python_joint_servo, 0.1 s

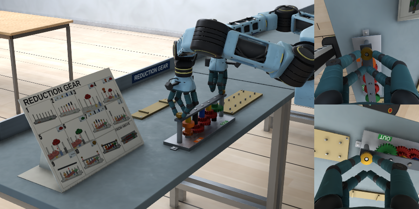R joints 99 27 -103 91 98 -81 -41, 492 -82 126, 0 0 -100, -23 97 0, 19, tips 18 -18 130, 19 18 131, -19 7 127, -19 -6 127. L joints -59 136 51 105 -73 69 43, 471 212 127, 0 0 -100, 99 -11 0, 19, tips 19 17 130, 19 -18 131, -19 -6 128, -19 6 128. Torso joints 708. Base. Camera -384 1598 733, 54 -77 -34, -82 -57 0
right.servo_j([1.728, 0.475, -1.792, 1.590, 1.711, -1.418, -0.715])
right.gripper.move(0.019)
right.move_thumb(0.018, -0.018, 0.130)
right.move_index(0.019, 0.018, 0.131)
right.move_middle(-0.019, 0.007, 0.127)
right.move_ring(-0.019, -0.006, 0.127)
left.servo_j([-1.034, 2.366, 0.883, 1.831, -1.266, 1.210, 0.754])
left.gripper.move(0.019)
left.move_thumb(0.019, 0.017, 0.130)
left.move_index(0.019, -0.018, 0.131)
left.move_middle(-0.019, -0.006, 0.128)
left.move_ring(-0.019, 0.006, 0.128)
torso.move(0.708)
base.move(0.000, 0.000, 0.000)

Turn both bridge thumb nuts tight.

right.servo_j([1.754, 0.510, -1.821, 1.617, 1.726, -1.400, -0.110])
right.gripper.move(0.004)
right.move_thumb(0.019, -0.009, 0.127)
right.move_index(0.019, 0.002, 0.125)
right.move_middle(-0.019, 0.005, 0.125)
right.move_ring(-0.019, -0.003, 0.126)
left.servo_j([-1.006, 2.333, 0.861, 1.881, -1.277, 1.206, 0.156])
left.gripper.move(0.004)
left.move_thumb(0.018, 0.009, 0.127)
left.move_index(0.019, -0.003, 0.126)
left.move_middle(-0.019, -0.002, 0.126)
left.move_ring(-0.019, 0.002, 0.126)
